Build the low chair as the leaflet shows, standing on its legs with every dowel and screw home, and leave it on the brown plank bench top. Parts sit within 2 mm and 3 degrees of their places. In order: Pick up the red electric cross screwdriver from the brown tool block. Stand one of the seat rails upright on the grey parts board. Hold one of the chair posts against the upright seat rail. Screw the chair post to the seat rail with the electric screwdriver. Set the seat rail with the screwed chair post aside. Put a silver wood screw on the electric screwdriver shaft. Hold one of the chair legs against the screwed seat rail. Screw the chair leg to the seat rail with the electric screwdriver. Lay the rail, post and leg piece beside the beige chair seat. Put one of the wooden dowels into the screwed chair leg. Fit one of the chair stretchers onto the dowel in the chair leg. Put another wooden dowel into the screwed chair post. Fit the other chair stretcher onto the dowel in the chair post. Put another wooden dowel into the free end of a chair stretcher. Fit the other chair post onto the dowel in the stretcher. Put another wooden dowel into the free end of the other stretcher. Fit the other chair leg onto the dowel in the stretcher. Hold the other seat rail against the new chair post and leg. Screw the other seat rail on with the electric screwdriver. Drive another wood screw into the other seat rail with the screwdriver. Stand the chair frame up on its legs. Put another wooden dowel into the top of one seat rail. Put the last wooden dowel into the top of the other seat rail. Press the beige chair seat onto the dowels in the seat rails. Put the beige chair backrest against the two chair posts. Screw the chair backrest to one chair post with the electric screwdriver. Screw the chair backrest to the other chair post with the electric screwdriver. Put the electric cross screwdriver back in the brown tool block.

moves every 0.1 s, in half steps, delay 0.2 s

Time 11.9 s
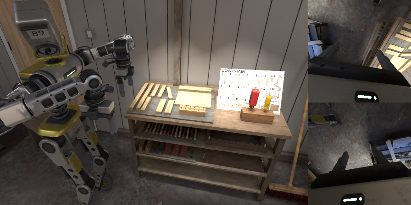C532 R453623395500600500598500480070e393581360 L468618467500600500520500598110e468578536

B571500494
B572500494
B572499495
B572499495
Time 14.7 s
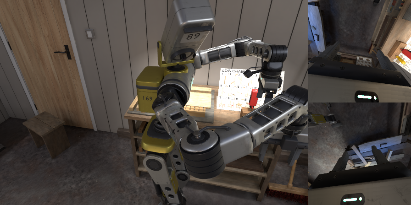C532 R590623358500600500597500477070e529580327 L608618429500600500523500597110e606578501

B500500557
B500500548
B500500532
B500499514
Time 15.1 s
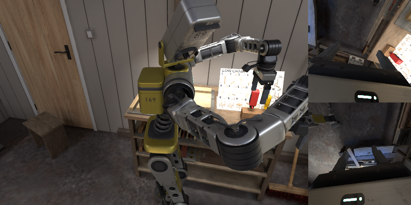C532 R607623375500600500600500496070e551580332 L611618448500600500504500600110e597578517

R497500497 L500500497
hold
hold
hold
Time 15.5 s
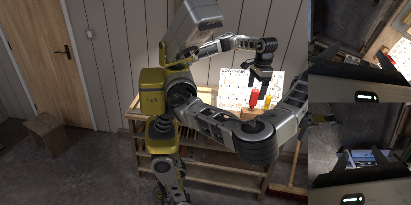C532 R609623377500600500600500498070e553581332 L611618450500600500502500600110e595578519

L500500500
hold
hold
hold
L503500505500486500500
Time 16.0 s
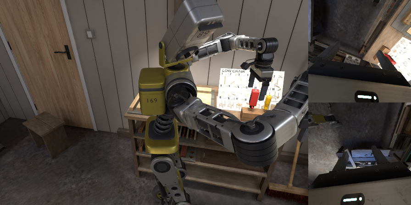C532 R609623377500600500600500498070e553581333 L611618450500600500502500600110e595578519

L507500513500470500500
L512506523499452502500
L516512531500434503500
L520516539500424503500
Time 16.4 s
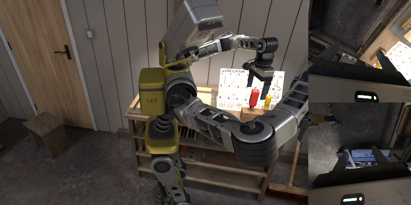C532 R609623377500600500600500498070e553581333 L613618453500600500480500598110e595578521

L523518542500420503500
L523520542500418503500
L522522543500418503500
L523520545502420501500
